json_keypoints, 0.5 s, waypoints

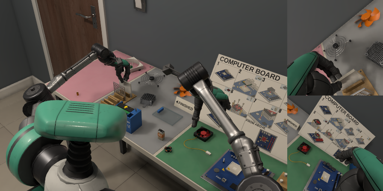R 501 -103 279, -1 0 -100, 100 0 -1, 96, tips 15 -12 123, 21 106 124, 4 106 125, -13 107 122, -28 104 102. L 660 472 90, 1 0 -100, -100 -2 -1, 1, tips 15 -38 124, 23 -55 126, 6 -55 125, -10 -40 63, -21 -39 56. Base. Camera -165 -515 901, 57 59 -58, 70 -71 -3
{"right": {"points": [502.3, -102.7, 398.8, 443.5, -103.0, 279.2, 559.5, -102.8, 278.4], "thumb": [15.0, -12.0, 123.1], "index": [21.1, 105.6, 124.2], "middle": [3.9, 106.3, 125.3], "ring": [-12.5, 106.7, 121.6], "little": [-28.1, 104.4, 102.2]}, "left": {"points": [658.5, 471.9, 210.4, 649.2, 471.8, 90.2, 670.6, 472.3, 90.5], "thumb": [15.2, -38.3, 123.8], "index": [23.4, -54.7, 125.5], "middle": [6.4, -54.7, 125.2], "ring": [-9.6, -39.9, 62.7], "little": [-20.5, -38.8, 56.2]}, "base": [0.0, 0.0, 0.000]}

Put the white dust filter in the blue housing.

{"right": {"points": [502.0, -102.7, 399.0, 443.2, -103.0, 279.4, 559.2, -102.8, 278.6]}, "left": {"points": [657.3, 471.5, 295.5, 648.7, 471.5, 175.3, 668.7, 472.0, 175.6], "thumb": [16.1, -50.9, 119.0], "index": [22.2, -47.3, 122.8], "middle": [5.4, -47.7, 122.2], "ring": [-9.6, -39.9, 58.7], "little": [-20.5, -39.1, 53.0]}, "base": [-0.1, -0.1, 0.000]}
